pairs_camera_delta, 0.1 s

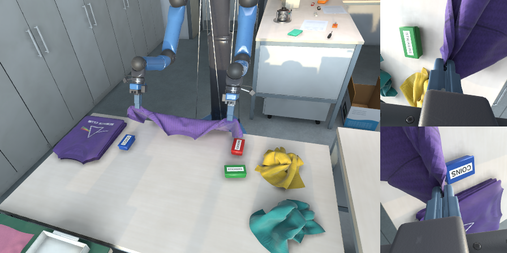R -279 -109 1336, -6 97 25, -32 21 -92, 3. L 191 -40 1191, -7 97 25, 32 -22 92, 2. Base. Camera 1713, -8 -77 -63

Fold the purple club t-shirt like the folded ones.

R: position x=+0 y=+0 z=+0 rotation rx=+0.1 ry=+0.0 rz=+0.0 grip=-2 | L: position x=+0 y=+0 z=+0 rotation rx=+0.0 ry=+0.0 rz=+0.0 grip=-2 | base forward=+14 left=+0 turn_left=+0.0
